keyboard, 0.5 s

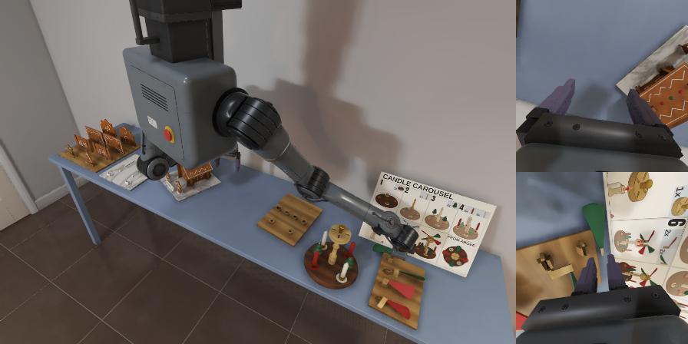R 590 898 722, 36 84 40, 38 -53 76, 22. L -119 808 1142, 0 100 0, -96 0 29, 94. Base. Camera 1755, 2 59 80, 100 -4 0

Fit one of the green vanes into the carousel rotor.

R> d9 f30 w18 k1 x22
